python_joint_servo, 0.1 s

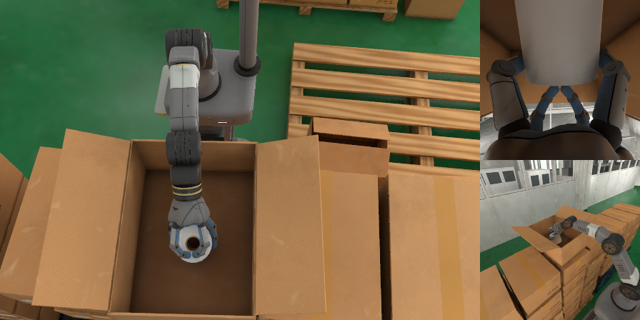R joints -8 29 60 1 41 -45, 622 92 1363, 76 12 -64, 34 76 55, 54, tips 0 -57 123, 59 0 123, 0 11 116, -12 0 116. Torso joints 374. Camera 844 215 2361, -41 -4 -91, -10 99 0
arm.servo_j([-0.148, 0.498, 1.050, 0.009, 0.712, -0.790])
arm.gripper.move(0.054)
arm.move_thumb(0.000, -0.057, 0.123)
arm.move_index(0.059, 0.000, 0.123)
arm.move_middle(0.000, 0.011, 0.116)
arm.move_ring(-0.012, 0.000, 0.116)
torso.move(0.374)

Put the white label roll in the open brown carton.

arm.servo_j([-0.149, 0.466, 1.152, 0.008, 0.645, -0.789])
arm.gripper.move(0.039)
arm.move_thumb(0.002, -0.042, 0.124)
arm.move_index(0.029, 0.011, 0.121)
